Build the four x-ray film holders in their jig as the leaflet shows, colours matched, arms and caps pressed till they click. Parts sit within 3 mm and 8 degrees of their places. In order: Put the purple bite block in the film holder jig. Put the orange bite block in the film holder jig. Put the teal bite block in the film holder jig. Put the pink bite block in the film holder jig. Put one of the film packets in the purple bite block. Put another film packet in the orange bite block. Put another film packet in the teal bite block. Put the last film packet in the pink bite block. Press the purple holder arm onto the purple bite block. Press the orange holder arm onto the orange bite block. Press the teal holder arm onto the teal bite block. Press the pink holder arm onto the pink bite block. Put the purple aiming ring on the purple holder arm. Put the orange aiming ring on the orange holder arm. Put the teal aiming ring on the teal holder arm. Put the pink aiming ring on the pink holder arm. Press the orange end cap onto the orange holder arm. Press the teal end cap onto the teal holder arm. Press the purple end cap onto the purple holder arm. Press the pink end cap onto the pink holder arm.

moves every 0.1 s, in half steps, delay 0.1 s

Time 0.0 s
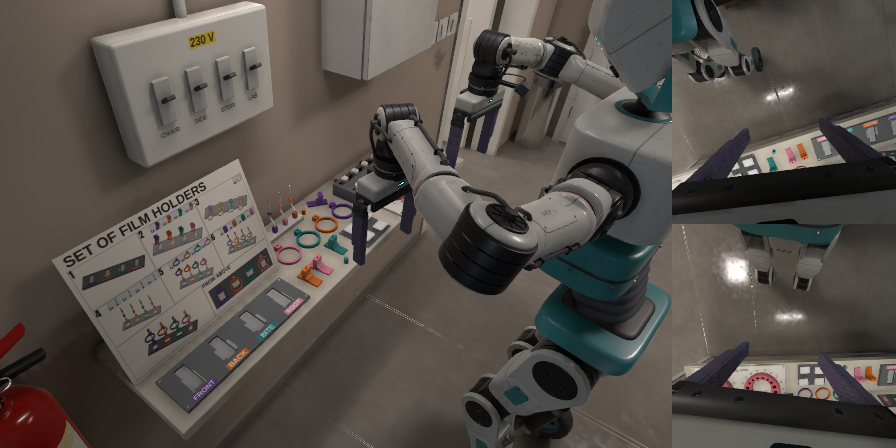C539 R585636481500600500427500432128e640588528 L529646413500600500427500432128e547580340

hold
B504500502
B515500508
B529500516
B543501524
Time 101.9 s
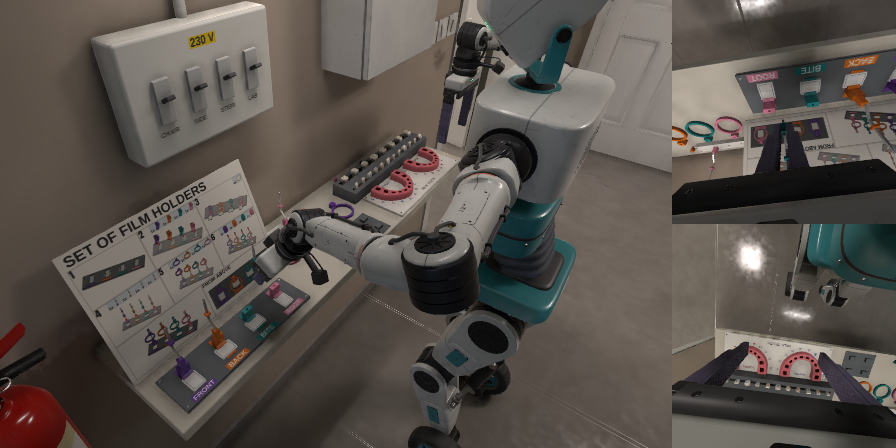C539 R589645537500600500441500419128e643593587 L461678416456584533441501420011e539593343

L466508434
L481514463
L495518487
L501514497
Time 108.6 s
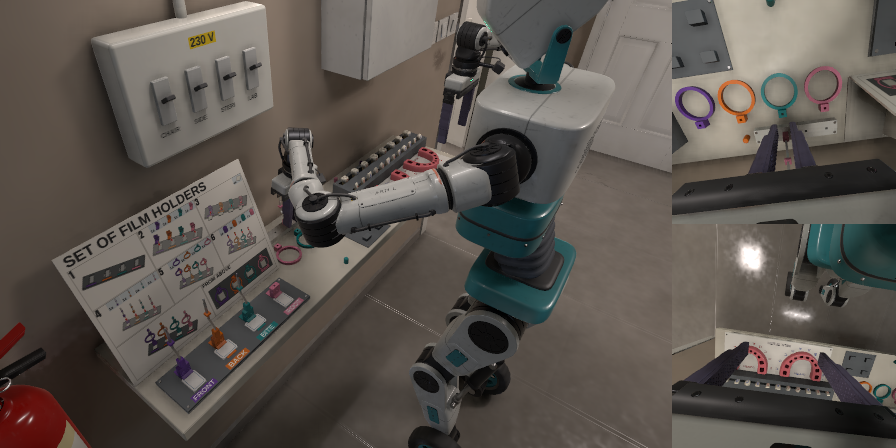C539 R589645537500600500441500419128e643593587 L474690486488599508441500419022e498624407

L490508506
L485512511
L485512514
L485510511
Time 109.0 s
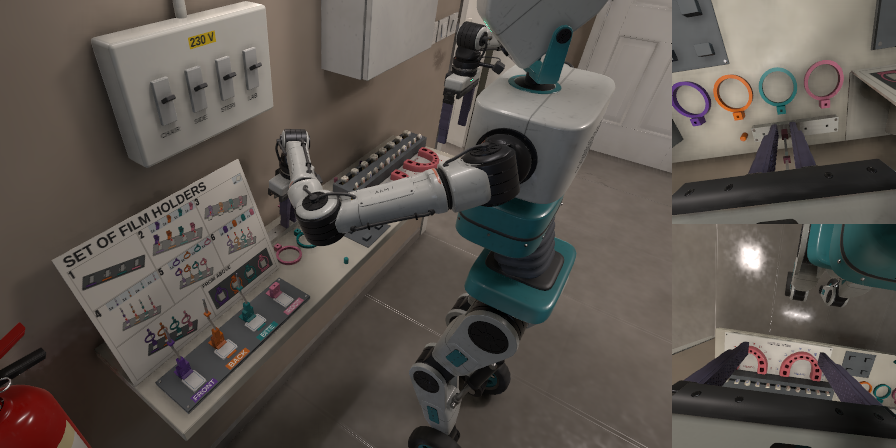C539 R589645537500600500441500419128e643593587 L471692488488599508441500419022e498625410

L487506510
hold
hold
hold
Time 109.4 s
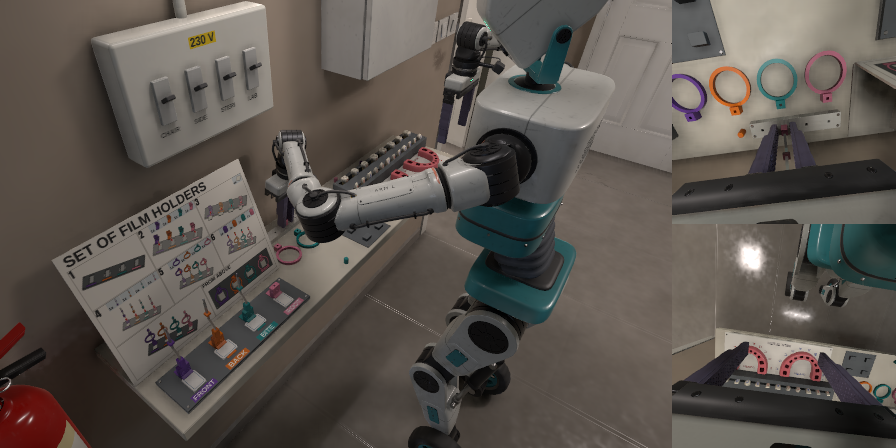C539 R589645537500600500441500419128e643593587 L470693489488599509441500419022e499625411

L499500498500500500478
hold
hold
L500500500
hold
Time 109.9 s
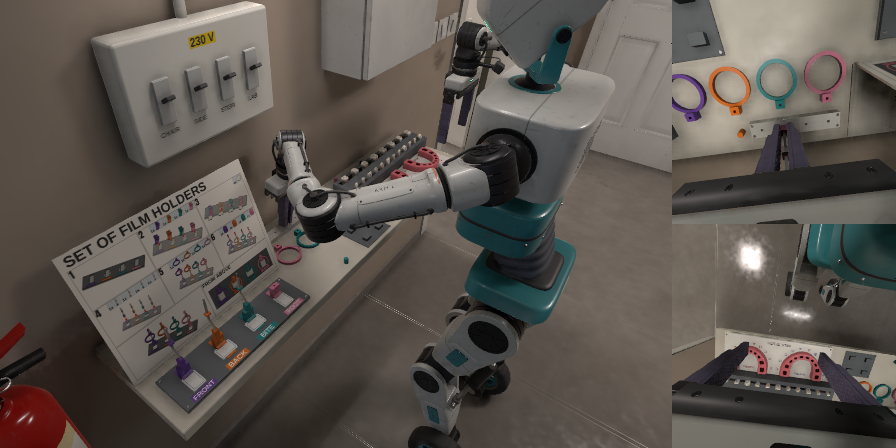C539 R589645537500600500441500419128e643593587 L470693489488599508441500419011e499625411

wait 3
L500490500
L502476499
L502462492
L509456479
L520470447e498478445
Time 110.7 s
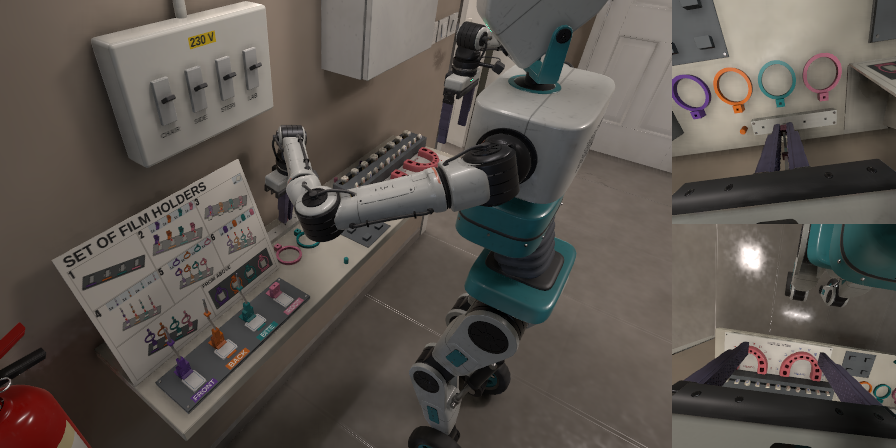C539 R589645537500600500441500419128e643593587 L470687488488599509441500419011e498622408

L532486416e507484413
L536492403e516488400
L534494399
L519494397
